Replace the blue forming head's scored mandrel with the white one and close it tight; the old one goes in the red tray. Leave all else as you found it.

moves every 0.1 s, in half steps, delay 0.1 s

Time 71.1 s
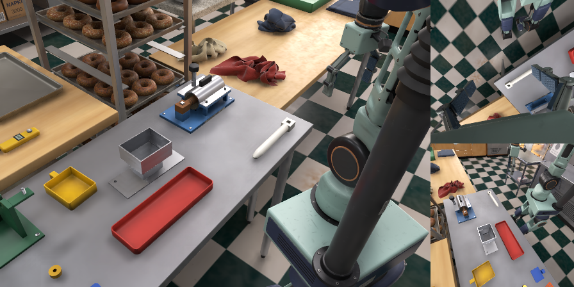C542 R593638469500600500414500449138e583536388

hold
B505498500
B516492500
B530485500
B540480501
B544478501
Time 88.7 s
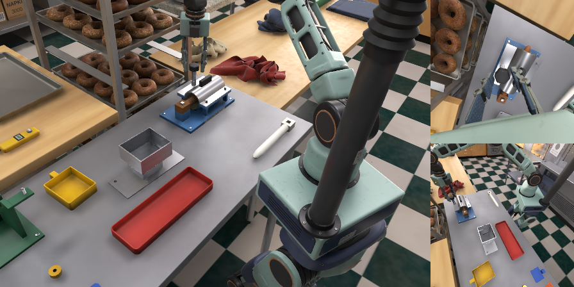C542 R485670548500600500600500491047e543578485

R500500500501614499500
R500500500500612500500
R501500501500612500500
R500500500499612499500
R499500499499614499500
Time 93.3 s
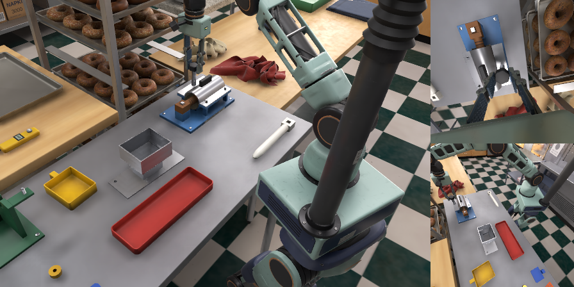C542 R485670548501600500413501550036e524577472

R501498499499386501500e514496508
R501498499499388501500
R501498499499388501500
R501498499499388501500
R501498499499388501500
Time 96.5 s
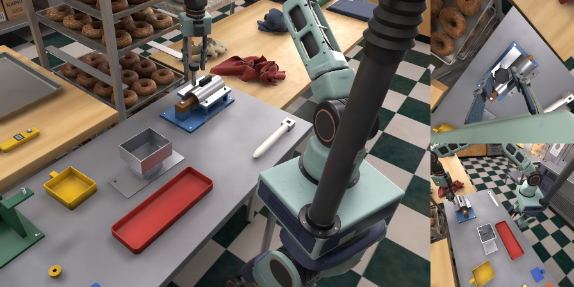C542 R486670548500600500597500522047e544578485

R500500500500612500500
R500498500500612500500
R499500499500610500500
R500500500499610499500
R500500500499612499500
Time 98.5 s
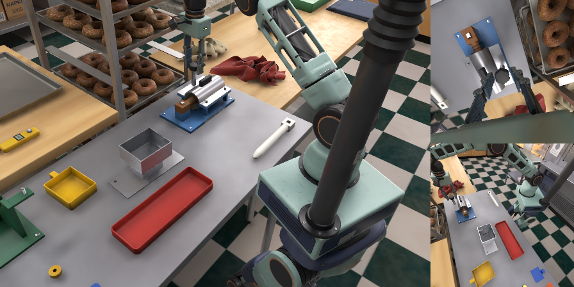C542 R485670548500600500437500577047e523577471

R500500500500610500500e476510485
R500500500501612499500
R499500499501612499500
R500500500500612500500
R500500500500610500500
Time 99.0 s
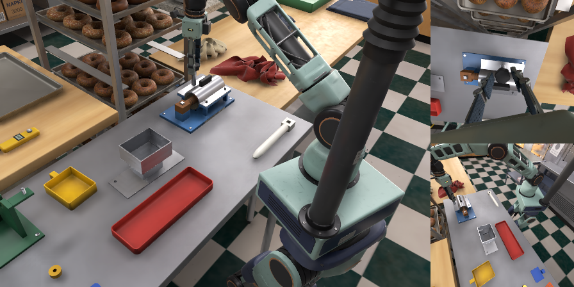C542 R485670547500600500536500593047e517580468

R500500500499602499478
R500500500499564499500
R501500501500522500500
hold
hold
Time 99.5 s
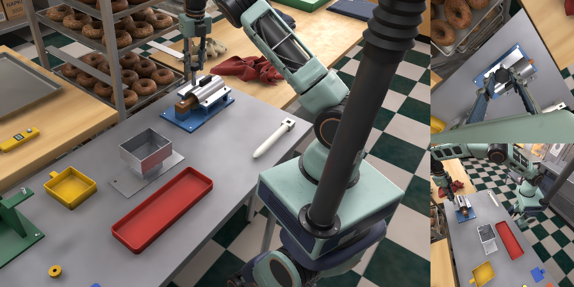C542 R485670547499600500588501547037e514582466

hold
hold
hold
R500500500500454500500
R500500500500406500500
R500500500500390500500
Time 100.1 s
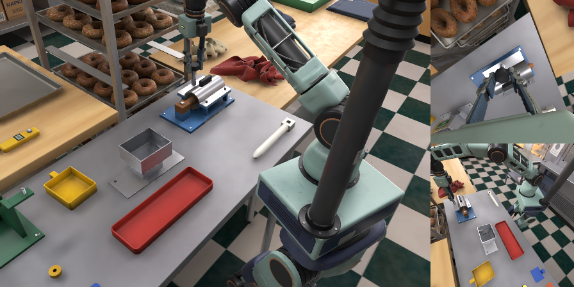C542 R485670547500600500574500567036e515581467

R500500500500390500500
R500500500501386501500
R500500500500388503500
R499500499499390501500
R499500499499388501500
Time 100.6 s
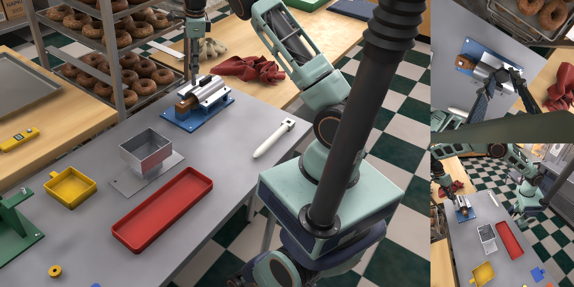C542 R486670548500600500478500598036e520579470

R500500497499388501500
R500500497499386501500
R500500497499386501500
R500500497499390501500
R501500496499390501500
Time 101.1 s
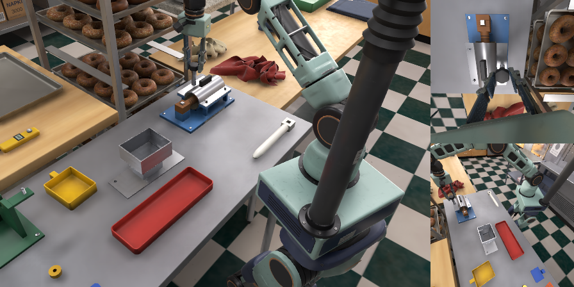C542 R485670548501600500404501528036e525577473

R501500496499388501500
R501500496499388501500
R503500497497388500500
R503500497497388500500
R503500497497388500500
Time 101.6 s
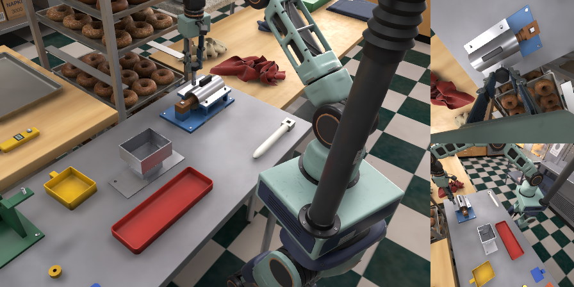C542 R485670548501600501429501430036e530575476

R503500497497388500500
R504500499497388500500e516502512
R504500499497390500500
R504500499497388500500
R503500500497388500500
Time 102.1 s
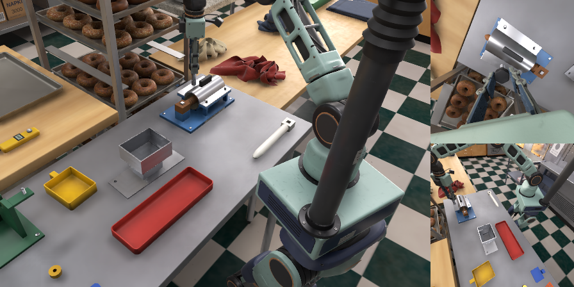C542 R485670547500600501527501404036e535575479

R503500500499390499500
R503500500499386499500
R503500500499388499500
R501500501499388499500
R501500501499390499500
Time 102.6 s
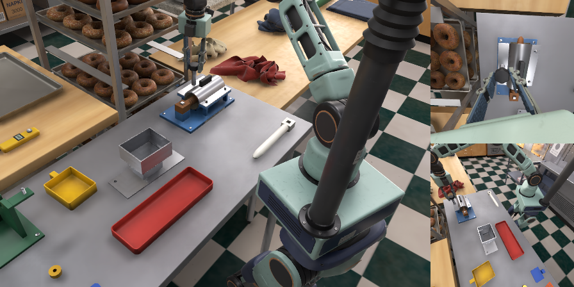C542 R485670547499600501597501476036e541576483

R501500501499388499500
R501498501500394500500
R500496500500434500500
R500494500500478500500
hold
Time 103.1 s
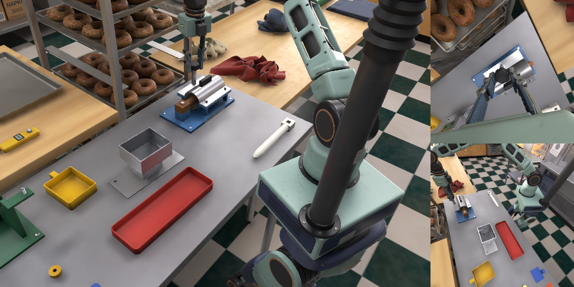C542 R485669547500600500584500554036e545578486

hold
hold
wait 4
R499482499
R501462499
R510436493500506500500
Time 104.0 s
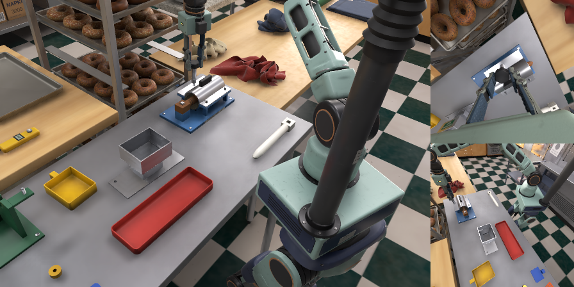C542 R485666547500600500584500554037e545578486

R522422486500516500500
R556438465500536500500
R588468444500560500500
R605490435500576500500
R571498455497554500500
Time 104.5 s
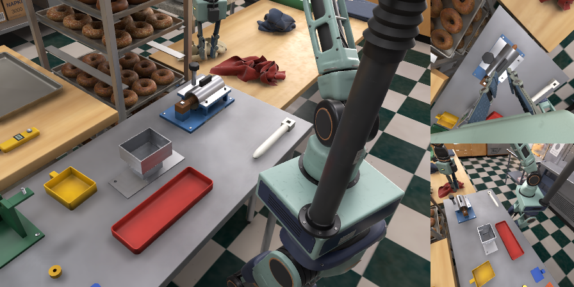C542 R500652538499600501597500522025e554562476

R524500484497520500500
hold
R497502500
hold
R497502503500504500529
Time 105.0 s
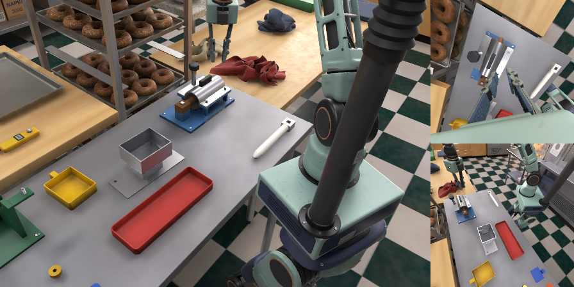C542 R506652534499600500600501506025e560555469

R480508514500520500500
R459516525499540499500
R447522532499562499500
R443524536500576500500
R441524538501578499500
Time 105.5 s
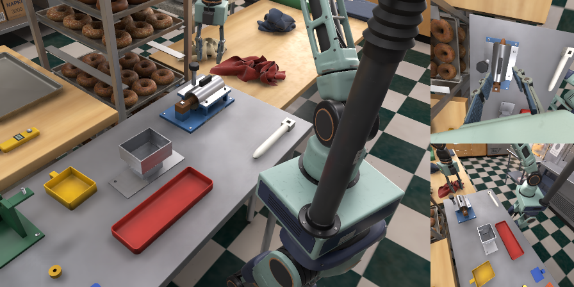C542 R497656540500600500595500469054e552561474

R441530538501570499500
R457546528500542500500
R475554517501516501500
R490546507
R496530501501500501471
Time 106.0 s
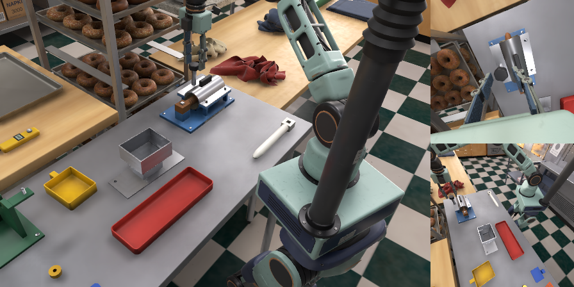C542 R486667547500600500574500433054e540575481

R500512500
hold
hold
hold
R501500499
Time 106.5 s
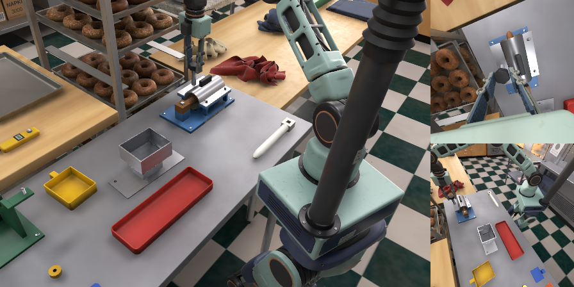C542 R485670548500600500574500433036e539576482

R501500499500488500500
R501500499500446500500
R501500499500406500500
R501500496500384500500
R501500496500378500500
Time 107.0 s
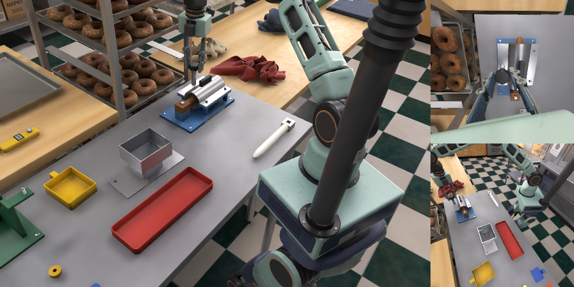C542 R485670548500600500596500473037e541577483

R501498499500378500500
R501498499499388501500
R501494499499432501500
R501490499500474500500
R500488500
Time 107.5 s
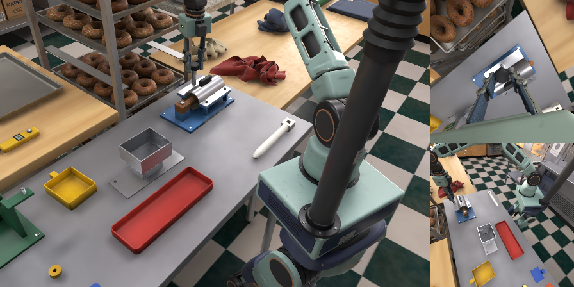C542 R486670547500600499585501553036e545579486

hold
hold
hold
hold
hold
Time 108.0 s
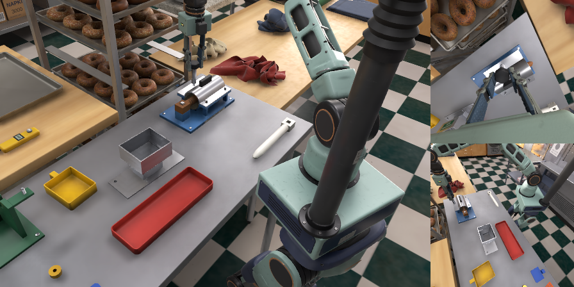C542 R485668547500600500584500555036e546578486

R500502500
hold
hold
hold
R500484500
R503464500
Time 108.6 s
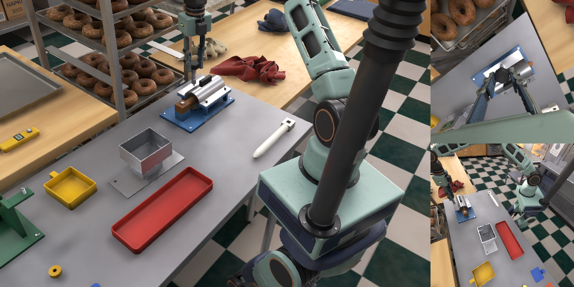C542 R485668547500600500584500554036e545578486

R511436494500506500500
R524422484500516500500
R557438464500538500500
R591472443499558499500
R607490433499576499500
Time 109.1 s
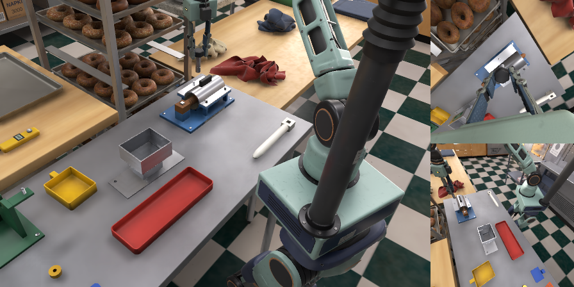C542 R492654543500600500591500541036e551567480

R608498432499586499500
R604510433499588499500
R598526439499584499500
R576562454499576499500
R545596471497562500500
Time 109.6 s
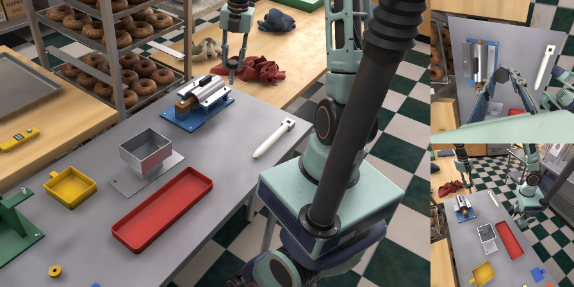C542 R520656525499600501594501465036e565547459

R521614487497536497500
R507608496499514499500
R501582499
R499554499
R499530499
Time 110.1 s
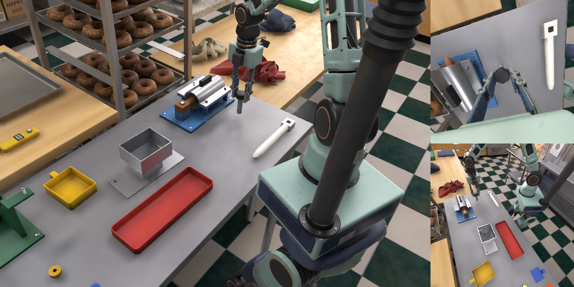C542 R527682521500600499578500438036e563553467

R500518500
R501508501
hold
hold
R500500500
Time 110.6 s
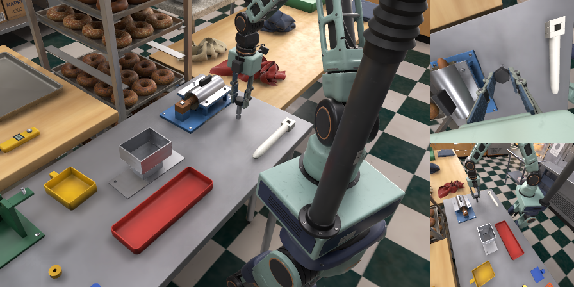C542 R527687521500600500579500438036e562555470

hold
hold
hold
R500500500500500500518
hold
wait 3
